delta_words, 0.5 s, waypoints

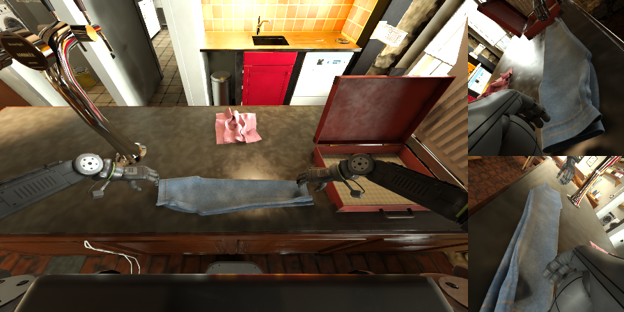R 296 567 284, -1 100 1, -97 -1 26, 50, tips 13 8 104, 18 70 105, 3 70 105, -11 71 102, -23 72 92. L -339 554 285, 1 100 1, -92 1 -40, 50, tips 12 -8 104, 18 -70 105, 3 -71 106, -11 -71 102, -23 -73 92. Base. Head 0 52. Camera 636, 0 79 62, 100 0 0

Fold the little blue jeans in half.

R right 1 down 12 away 3 tipnear 1 ccw 18 close 1t500500500i500500500m500500500r500500500 L left 2 up 1 away 3 tipnear 1 cw 18 tipleft 1 close 1t500500500i500500500m500500500r500500500l500500500 B500500500
